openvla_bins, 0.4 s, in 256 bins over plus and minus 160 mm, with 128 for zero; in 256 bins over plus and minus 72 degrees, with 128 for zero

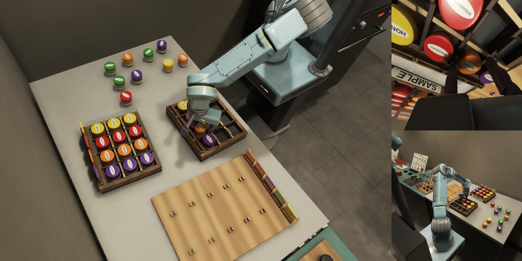R -4 -20 963, -11 53 84, 97 24 -3, 50. Base. Camera 861, 9 -54 -84

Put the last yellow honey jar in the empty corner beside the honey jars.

118 92 125 130 116 109 194 128 128 128
